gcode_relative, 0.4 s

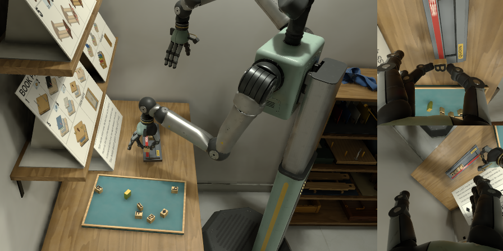R 545 1 425, 0 0 -100, 0 100 0, 126, tips 0 -75 145, 23 74 147, 0 74 147, -23 74 147. L 516 277 80, 0 0 -100, -89 -45 0, 23, tips 0 22 144, 23 -78 145, 0 -19 146, -23 -77 145. Base. Camera -262 1307 1205, 38 -70 -61, -84 -54 9

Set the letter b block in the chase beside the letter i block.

T1 G91 G1 X0.1 Y-0.4 Z0.0
T2 G91 G1 X32.8 Y-74.1 Z-4.4 A-0.2 B-0.2 C1.6 S8.7
